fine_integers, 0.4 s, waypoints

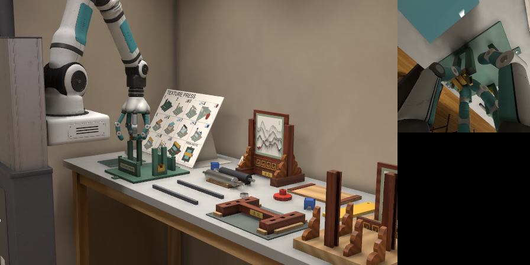R 385 151 125, -8 -8 -99, 8 -99 7, 18, tips 0 -21 147, 48 -15 147, 8 13 144, -8 13 145, -50 -16 147. Base. Camera -562 -1677 494, 55 82 -17, 83 -56 0
38490,15143,12511,30597,1176,-1328,1820,0,-2055,14700,4763,-1464,14670,796,1326,14435,-826,1287,14521,-4975,-1606,14735,0,0,0

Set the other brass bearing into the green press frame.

38446,14843,12150,31974,1363,-103,337,0,-513,13880,4777,-1458,14662,784,341,14035,-719,191,14018,-5008,-1628,14739,0,0,0
